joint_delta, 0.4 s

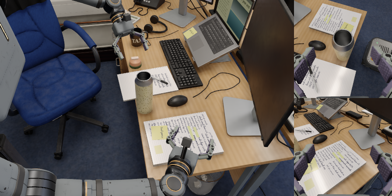R joints 10 -4 65 83 -53 80, 578 -1 216, 54 81 -21, 83 -55 -1, 106. L joints -23 71 88 128 -59 85, 423 377 281, 31 -70 -64, -91 -40 1, 106. Torso joints 875. Camera 372 -408 872, 8 67 -74, 99 -14 -1

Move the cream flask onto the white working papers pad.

R502499492504501493500 L507488496486493503500 T491
